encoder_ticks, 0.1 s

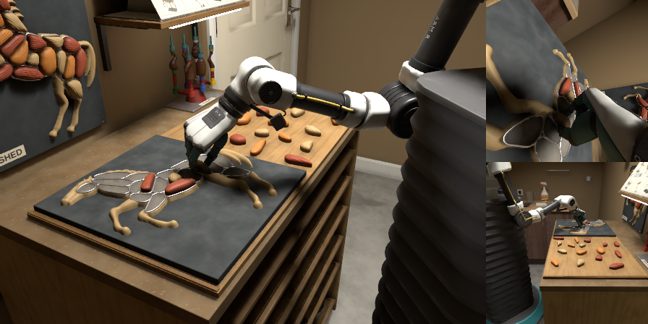R joints 8 7 102 8 -66 -37, 506 -287 51, 21 -35 -91, 86 50 0, 9, tips 16 30 124, 15 62 126, 6 45 63, -10 43 56, -22 42 51. Torso joints 443. Base. Camera 557 489 471, -16 -87 -47, -98 19 -1
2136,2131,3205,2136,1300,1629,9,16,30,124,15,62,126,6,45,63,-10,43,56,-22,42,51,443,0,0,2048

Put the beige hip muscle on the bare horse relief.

2136,2131,3204,2136,1300,1629,10,16,28,124,15,64,126,6,44,63,-10,43,56,-22,42,51,443,0,0,2048
